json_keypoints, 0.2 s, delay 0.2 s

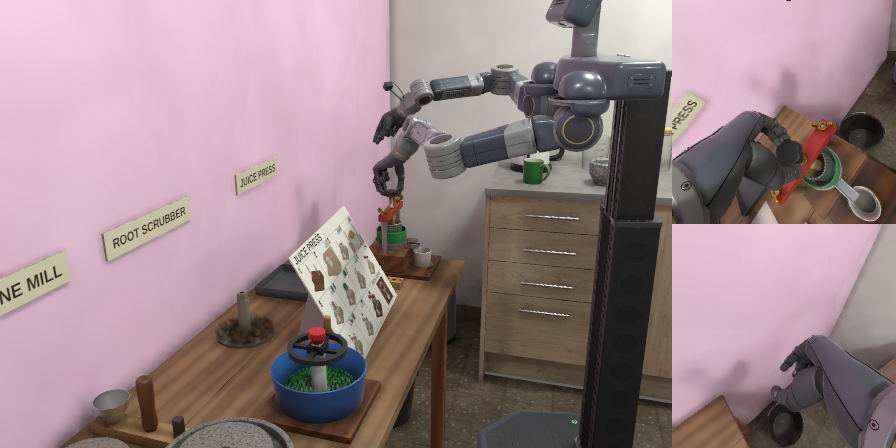R 599 -437 368, 52 17 -84, 31 -95 0, 14, tips 15 26 124, 15 68 125, 6 43 74, -10 40 66, -21 39 60. L 535 -181 249, 0 0 -100, -82 57 0, 36, tips 22 -20 124, 23 -73 125, 6 -71 124, -10 -42 56, -22 -42 51. Base. Camera 400 1637 725, 16 -94 -30, -99 -16 -4
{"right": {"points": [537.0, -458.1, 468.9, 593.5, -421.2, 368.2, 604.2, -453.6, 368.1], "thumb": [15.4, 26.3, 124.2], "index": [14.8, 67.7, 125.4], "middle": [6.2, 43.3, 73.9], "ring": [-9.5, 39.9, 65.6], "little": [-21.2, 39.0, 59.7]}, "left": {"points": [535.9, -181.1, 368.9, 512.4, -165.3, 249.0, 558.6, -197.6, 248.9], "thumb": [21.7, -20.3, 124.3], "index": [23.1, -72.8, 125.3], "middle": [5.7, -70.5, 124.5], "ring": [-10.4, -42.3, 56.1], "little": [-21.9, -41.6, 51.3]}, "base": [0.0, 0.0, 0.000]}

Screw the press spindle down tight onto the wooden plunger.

{"right": {"points": [536.7, -458.3, 469.1, 593.2, -421.5, 368.4, 603.9, -453.8, 368.3], "thumb": [15.2, 26.5, 124.2], "index": [14.3, 68.0, 125.2], "middle": [6.3, 43.6, 74.2], "ring": [-9.6, 40.4, 65.6], "little": [-21.2, 39.1, 59.9]}, "left": {"points": [534.6, -183.4, 368.3, 522.1, -167.5, 248.4, 545.9, -199.1, 248.2], "thumb": [10.8, -48.6, 115.3], "index": [21.7, -57.7, 122.1], "middle": [6.0, -60.3, 121.1], "ring": [-10.6, -42.6, 55.7], "little": [-21.4, -41.2, 51.7]}, "base": [0.1, 0.0, 0.000]}
